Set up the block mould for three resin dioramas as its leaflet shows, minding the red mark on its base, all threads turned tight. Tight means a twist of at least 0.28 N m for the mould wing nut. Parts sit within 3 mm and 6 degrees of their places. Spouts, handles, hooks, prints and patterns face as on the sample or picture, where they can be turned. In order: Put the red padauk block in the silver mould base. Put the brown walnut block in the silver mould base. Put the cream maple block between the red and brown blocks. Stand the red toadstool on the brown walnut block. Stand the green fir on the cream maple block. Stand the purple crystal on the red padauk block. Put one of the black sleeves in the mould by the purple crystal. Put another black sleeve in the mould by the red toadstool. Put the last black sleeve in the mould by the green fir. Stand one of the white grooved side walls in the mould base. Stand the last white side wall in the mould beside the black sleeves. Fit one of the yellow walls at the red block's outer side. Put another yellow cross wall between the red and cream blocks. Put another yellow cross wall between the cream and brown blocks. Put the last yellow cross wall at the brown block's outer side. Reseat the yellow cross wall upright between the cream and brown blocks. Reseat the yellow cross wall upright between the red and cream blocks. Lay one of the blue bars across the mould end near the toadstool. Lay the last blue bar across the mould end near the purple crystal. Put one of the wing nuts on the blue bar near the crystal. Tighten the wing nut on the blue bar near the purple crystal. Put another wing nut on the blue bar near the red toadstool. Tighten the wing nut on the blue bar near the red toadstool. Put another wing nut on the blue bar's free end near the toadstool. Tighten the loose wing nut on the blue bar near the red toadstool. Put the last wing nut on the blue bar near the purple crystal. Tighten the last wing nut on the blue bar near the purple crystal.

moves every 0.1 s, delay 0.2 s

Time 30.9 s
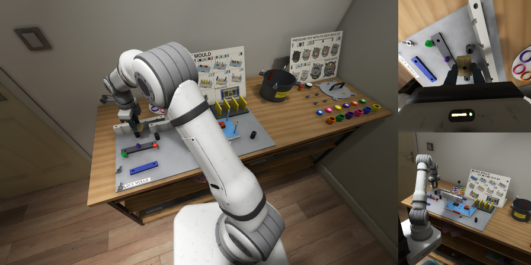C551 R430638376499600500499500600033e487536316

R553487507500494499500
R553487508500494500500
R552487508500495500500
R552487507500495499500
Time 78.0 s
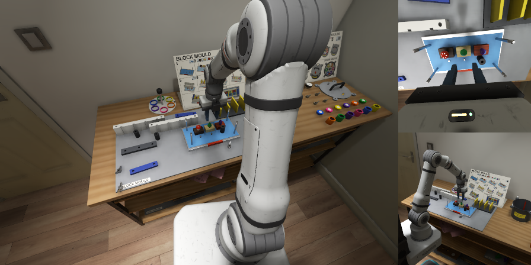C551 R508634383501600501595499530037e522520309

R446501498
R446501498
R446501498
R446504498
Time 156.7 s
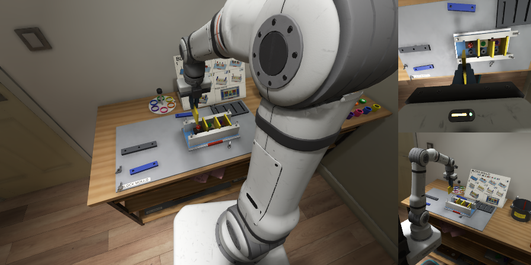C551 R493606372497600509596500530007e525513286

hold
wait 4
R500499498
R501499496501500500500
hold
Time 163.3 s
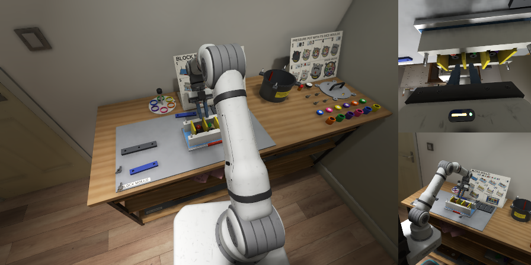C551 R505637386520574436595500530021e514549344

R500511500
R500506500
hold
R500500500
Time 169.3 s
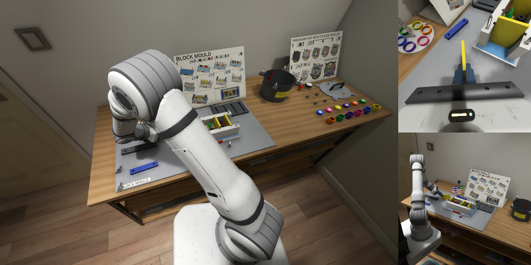C551 R455650377545567559580500439007e476538308

R500501500
R500503500
R500504500
R500504500
R500504500
R500504500
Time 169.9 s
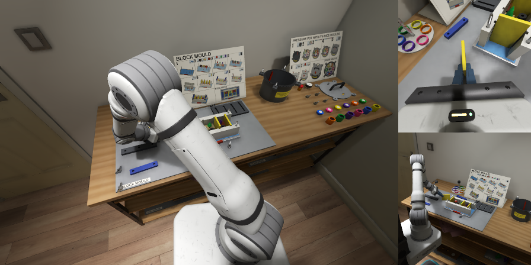C551 R455651377545567559580500439007e476539309

R500500500
hold
hold
hold
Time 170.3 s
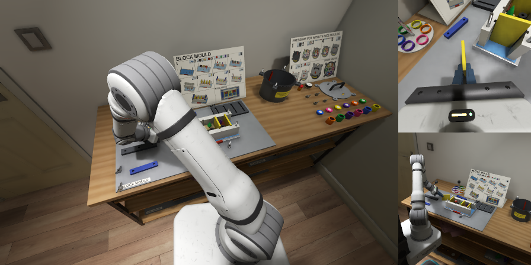C551 R455651377545567559580500439007e475539309

hold
hold
R500500500500500500513
hold
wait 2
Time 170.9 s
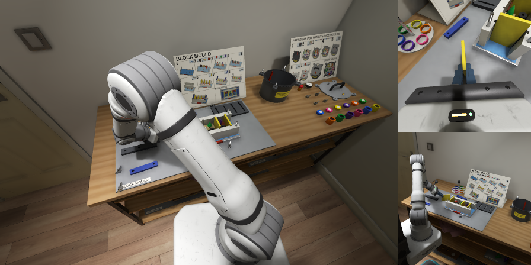C551 R455651377545567559580500439010e475539309

hold
hold
hold
R501493500
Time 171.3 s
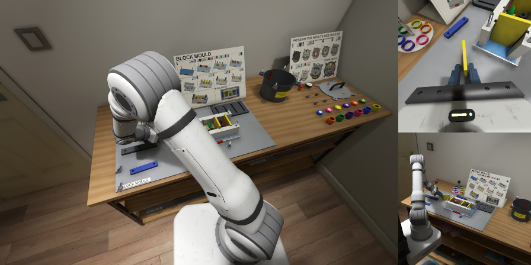C551 R455651377545567559580500439020e476539309

R501486500
R501482501497500502500
R501483502494500505500
R503489504492501507500
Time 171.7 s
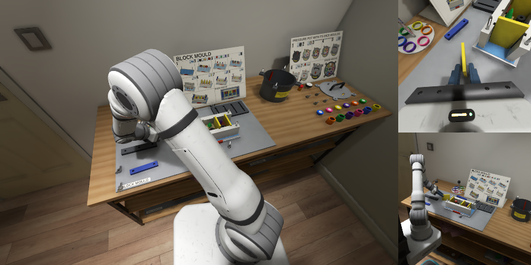C551 R456648377545567559580500439020e478537308

R504496504490501508500
R503500505488500508500
R504500505488500509500
R504499504489501509500
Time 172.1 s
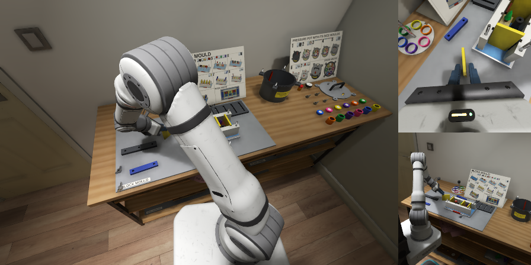C551 R457644379538578549579500439020e486532308

R503499504489501509500
R503500504489500509500
R503500505489500509500
R503499504489500509500
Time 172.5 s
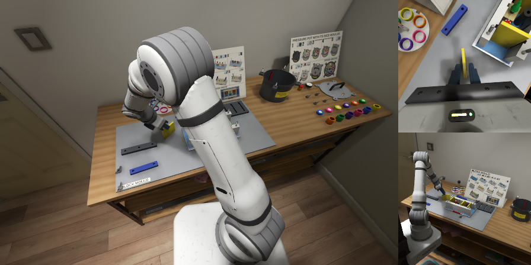C551 R458644381527590535579500438020e492530311

R503499504489500509500
R503498505489500508500
R503498504488500508500
R503499504488501509500
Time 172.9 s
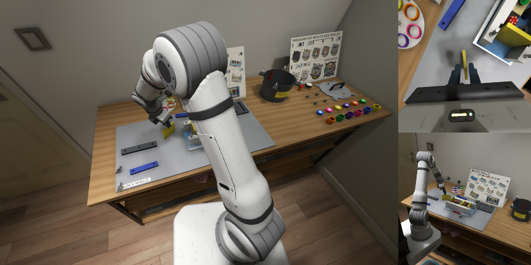C551 R460644382515597520579501439020e497530314

R504499504489501508500
R502498503492500507500
R501499502494500505500
hold
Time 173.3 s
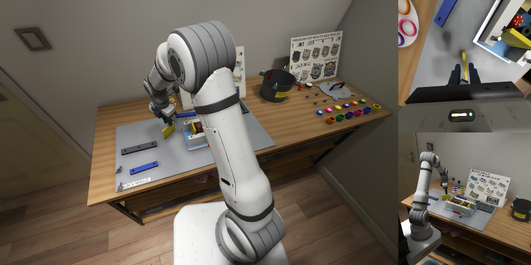C551 R461643384504600505578500438020e499531318

hold
hold
hold
hold
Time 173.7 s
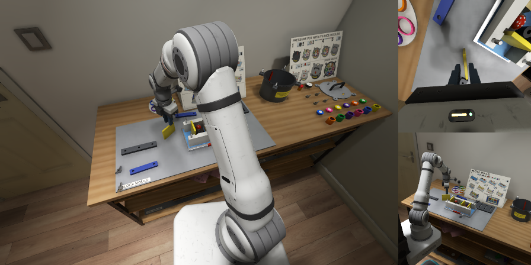C551 R461643385500600500578500438020e501531320

hold
hold
hold
R500501500
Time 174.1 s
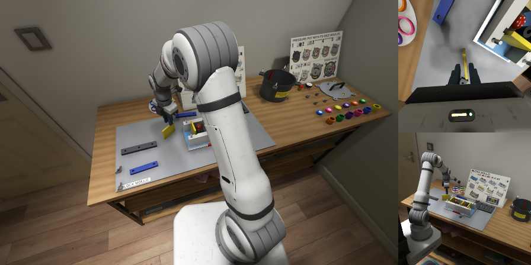C551 R461643385500600500578500438020e501531320

R500506499500499500500
R500513498500498500500
R500516498
R500515499
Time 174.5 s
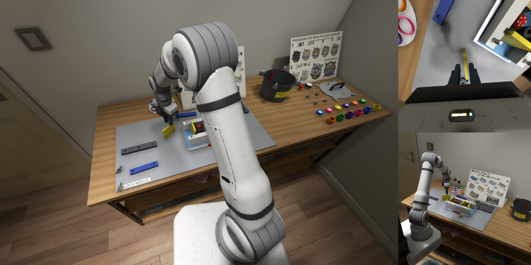C551 R461644385500600500579500438020e500532320

R501510500
hold
R500500500
R500499500500500500480
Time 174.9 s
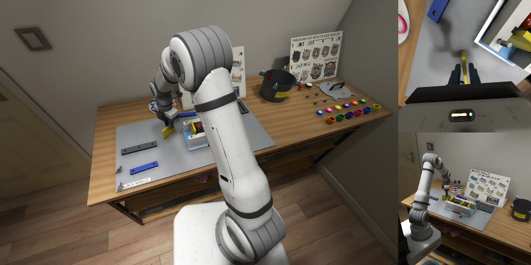C551 R461650384500600500580500439020e499534322

hold
hold
hold
hold
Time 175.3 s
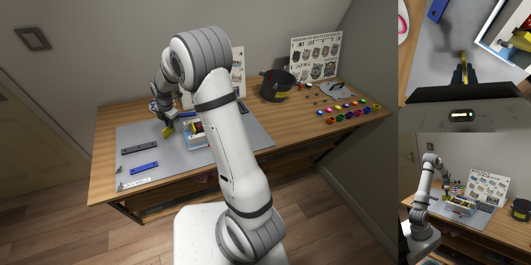C551 R461650384500600500580500439008e499534322

hold
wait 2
R500491499
R500481500
R500468500
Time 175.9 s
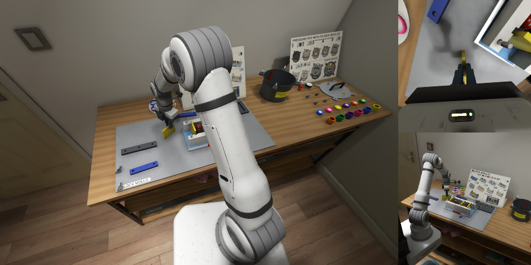C551 R461649384500600500580500439007e500533321

R500459500
R500453500
R504453500500498500500
R516459500500490500500
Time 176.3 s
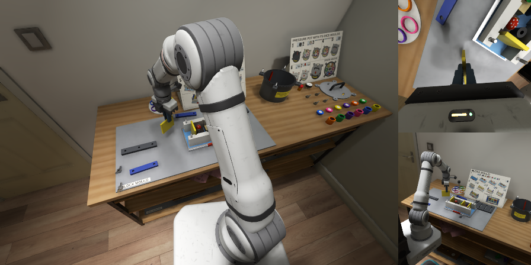C551 R461633384500600500580500439007e503528315

R530467499500482500500
R541481498500475500500
R548493498499471500500
R551501499499469499500
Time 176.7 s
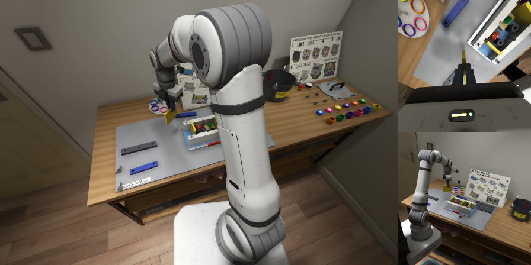C551 R472619384499600501591501460007e511522308

R551503499500469499500
R550506498501469500500
R547510498500470500500
R537514499500477500500
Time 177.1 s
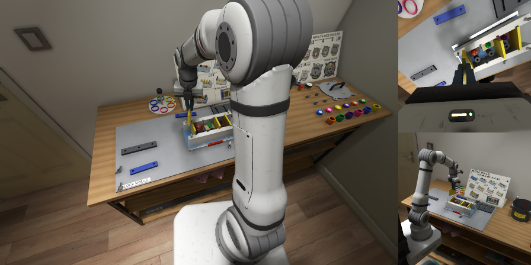C551 R494621383500600500600500503007e520519305

R525516500500484499500
R514514500500491499500
R506510500
R501506500500499500500
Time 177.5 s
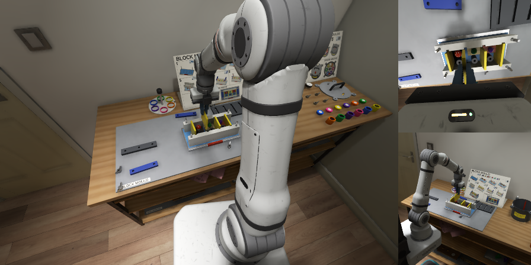C551 R505627383500600500596500529007e523519306

hold
R500501500
hold
hold
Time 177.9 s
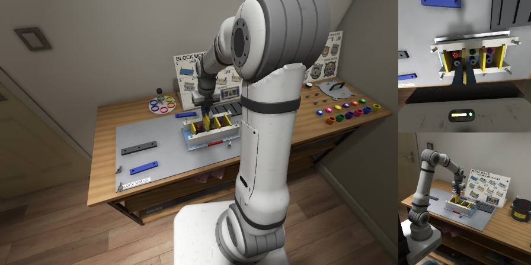C551 R506628383500600500596500529007e523519307

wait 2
R500500500
R499503501501500500500
R499505501
R500505501
R500505500
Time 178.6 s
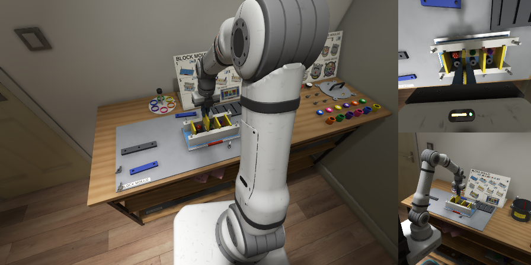C551 R506630383500600501596500529007e523520307

R500505500
R500505500
hold
hold
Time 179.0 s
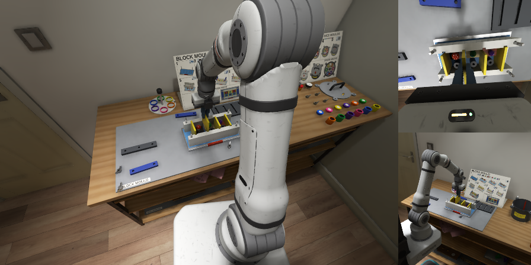C551 R506632383500600501596500529007e523520309

R500500499
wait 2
R500503500
R500508500
R500516500
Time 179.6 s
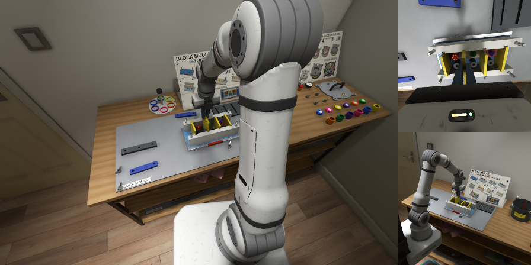C551 R506632383500600501596500529007e523520309

R500521500
R500523500
R500520500
R501515499
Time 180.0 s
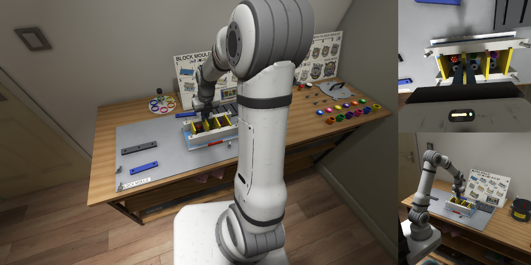C551 R506638383500600501596500529007e522522312

R500510499
R500505500
hold
hold
